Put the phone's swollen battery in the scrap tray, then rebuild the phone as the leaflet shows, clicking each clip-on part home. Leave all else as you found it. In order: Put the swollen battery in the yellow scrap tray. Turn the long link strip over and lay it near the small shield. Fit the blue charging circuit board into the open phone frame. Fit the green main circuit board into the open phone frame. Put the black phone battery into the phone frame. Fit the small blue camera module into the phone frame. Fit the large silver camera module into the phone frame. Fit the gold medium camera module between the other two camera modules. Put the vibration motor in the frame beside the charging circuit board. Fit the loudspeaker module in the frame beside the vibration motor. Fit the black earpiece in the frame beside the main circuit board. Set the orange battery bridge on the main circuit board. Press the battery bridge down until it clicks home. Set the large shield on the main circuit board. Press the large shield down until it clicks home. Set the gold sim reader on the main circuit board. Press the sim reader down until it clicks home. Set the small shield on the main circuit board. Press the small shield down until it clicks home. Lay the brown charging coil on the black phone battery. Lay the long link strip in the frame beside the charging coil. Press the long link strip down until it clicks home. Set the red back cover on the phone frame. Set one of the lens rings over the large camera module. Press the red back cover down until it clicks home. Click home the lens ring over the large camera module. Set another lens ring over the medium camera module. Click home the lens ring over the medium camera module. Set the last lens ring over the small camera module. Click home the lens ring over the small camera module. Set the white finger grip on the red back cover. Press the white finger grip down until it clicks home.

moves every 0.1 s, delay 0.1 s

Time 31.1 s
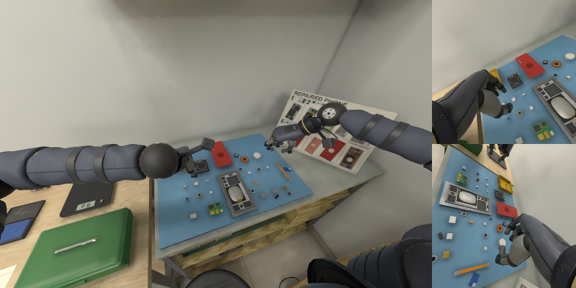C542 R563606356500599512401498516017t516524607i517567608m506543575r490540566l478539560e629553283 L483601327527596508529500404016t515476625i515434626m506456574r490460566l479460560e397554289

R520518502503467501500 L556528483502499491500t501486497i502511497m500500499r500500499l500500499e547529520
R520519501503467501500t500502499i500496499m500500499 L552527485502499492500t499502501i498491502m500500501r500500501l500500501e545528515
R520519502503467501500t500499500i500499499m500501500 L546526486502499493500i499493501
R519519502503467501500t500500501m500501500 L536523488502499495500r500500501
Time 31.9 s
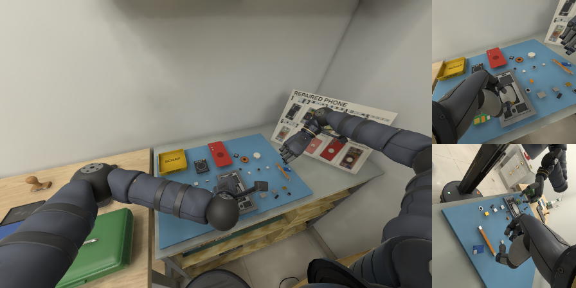C542 R580622358482598512432496427013t517527606i517566607m506544575r490540566l478539560e619558300 L520621317544589514531500405011t515471624i515435625m506456574r490460566l479461560e428575299

R513519502501471502500e480505521 L500501500
R510515502501477501500
R507512501501483500500
R504508501500488500500
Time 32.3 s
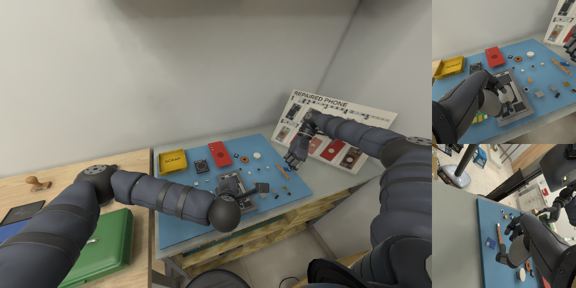C542 R585630358474597504468496405013t517527606i517567607m506544575r490540566l478539560e611561308 L521622317544588514531500405011t515472624i515435625m506456574r490460566l479461560e429576299

R501505500500493500500
R501502500
hold
R500500500
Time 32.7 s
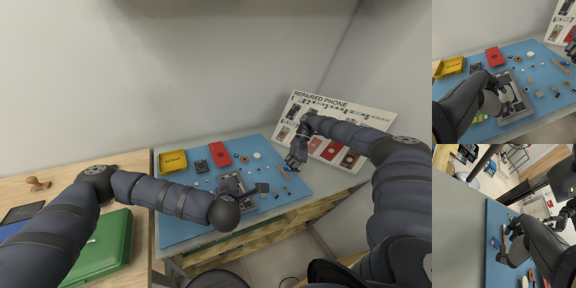C542 R586633358474596502480496402013t517527606i517567607m506544575r490540566l478539560e609562310 L521622317544588514531500405011t515472624i515435625m506456574r490460566l479461560e429576299

hold
L500500500
hold
R499500500 Lt500499500i500501500
R489502509500500495500 L501506499t500496499i500504499
R474505521499501488500 L502515500501500500500t500499500i499500500e503506499
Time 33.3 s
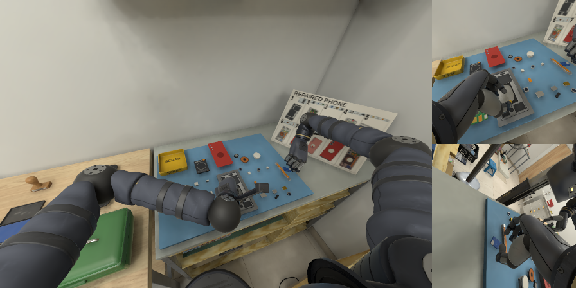C542 R586633359474597502480496402013t517527606i517567607m506544575r490540566l478539560e609562310 L521622317544588514531500405011t515471624i515435625m506456574r490460566l479461560e429576299

R464508528498502483500 L501519501t500498500i500502500e503508498
R462509529498503482500 L500518501t501490498i501509498m500500498r500500498l500500498e502507498
R473509521500502487500 L500514500t500497500i500503500m499500500r499500500l501500500
R489511508 L500509499t501496499i501504499r500500499
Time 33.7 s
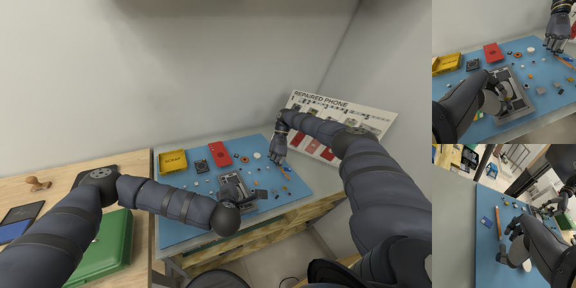C542 R574636369495600500476498403013t517527606i517567607m506544575r490540566l478539560e591564322 L522629317544588515531500405005t515468624i515439625m507456574r490460566l479461559e430579298

R500511500 L501504499t499505501i499496501m500500501r500500501l500500501
R502509499 Lt500499501i500501501
R501507500500500500500
R499505501 L499500500i500503501
